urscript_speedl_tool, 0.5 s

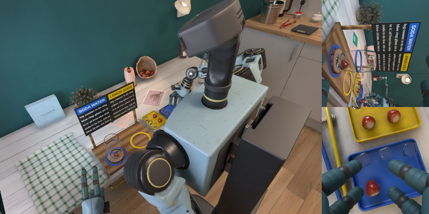R 54 744 866, -45 87 -22, -44 0 90, 29, tips 19 -23 132, 19 23 131, -19 23 131, -19 -23 131. L -270 657 353, -29 7 96, 3 -100 8, 112, tips 19 66 131, 19 -66 131, -19 -66 131, -19 66 131. Base. Camera 823, -3 65 76, 100 4 0

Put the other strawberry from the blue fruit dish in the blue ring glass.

speedl(in_tool([-0.007, 0.002, 0.009, -0.25, 0.00, 0.45]), a=5) # right
rq_move(188) # right
set_thumb([0.000, 0.000, 0.000]) # right
set_index([0.000, 0.000, 0.000]) # right
set_middle([0.000, 0.000, 0.000]) # right
set_ring([0.000, 0.000, 0.000]) # right
speedl(in_tool([0.000, 0.000, 0.000, 0.00, 0.00, 0.00]), a=5) # left
rq_move(0) # left
set_thumb([0.000, 0.000, 0.000]) # left
set_index([0.000, 0.000, 0.000]) # left
set_middle([0.000, 0.000, 0.000]) # left
set_ring([0.000, 0.000, 0.000]) # left
set_base([0.000, 0.000, 0.000])
